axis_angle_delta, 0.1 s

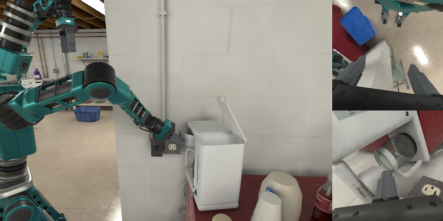R 598 -426 230, 68 -44 -58, -29 57 -77, 0. L 281 -37 633, 0 0 -100, 0 100 0, 94. Camera 33 -957 585, 64 72 -26, 75 -67 -1

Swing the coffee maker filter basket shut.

right position: 2.7 -0.4 0.2; rotation: -0.28 -0.40 0.87 2.8
left position: 0.0 0.0 0.0
